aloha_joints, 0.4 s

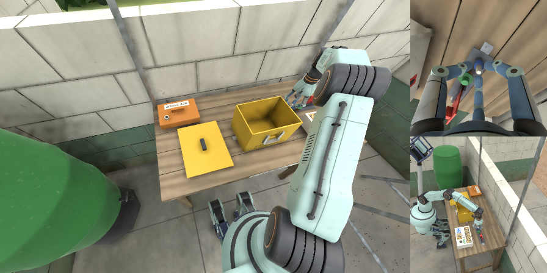R joints 41 47 55 8 69 -45, 476 -427 51, 0 0 -100, 100 2 0, 27, tips 0 -22 147, 19 11 146, -19 11 146. Torso joints 146. Base. Camera 51 192 602, 52 -14 -84, -25 -97 0
[0.722, 0.822, 0.962, 0.142, 1.209, -0.780, 0.19, 0.000, -0.022, 0.147, 0.019, 0.011, 0.146, -0.019, 0.011, 0.146, 0.146, 0.000, 0.000, 0.000]

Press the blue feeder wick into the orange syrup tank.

[0.721, 0.826, 0.969, 0.142, 1.197, -0.780, 0.09, 0.000, -0.013, 0.147, 0.012, 0.006, 0.147, -0.012, 0.007, 0.147, 0.146, 0.000, 0.000, 0.000]
